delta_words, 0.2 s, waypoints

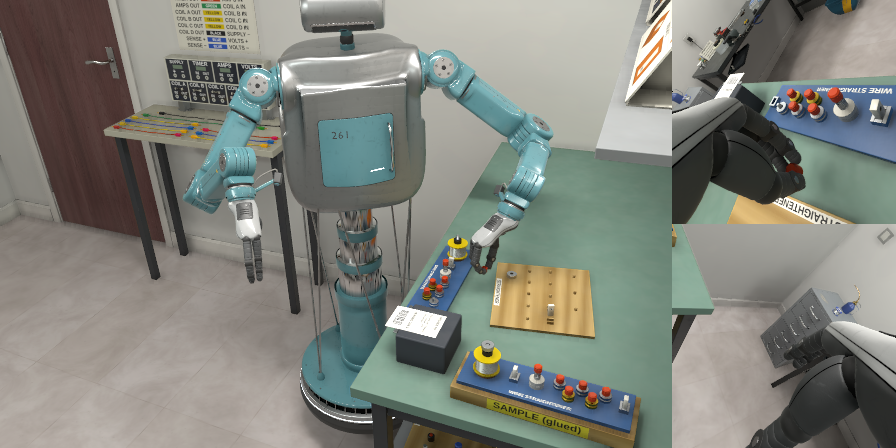R -231 757 1186, 0 100 0, 12 0 -99, 96, tips 15 -12 123, 21 106 124, 4 106 125. L 298 888 1306, 0 100 0, 85 -1 53, 8, tips 15 -35 125, 24 -58 125, 7 -58 125. Base. Camera 1778, -4 49 87, 100 7 0

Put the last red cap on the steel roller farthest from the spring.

R right 0 tipaway 0 L left 119 up 6 near 58 ccw 24 close 8t501494498i499503499m500502500 B500500500
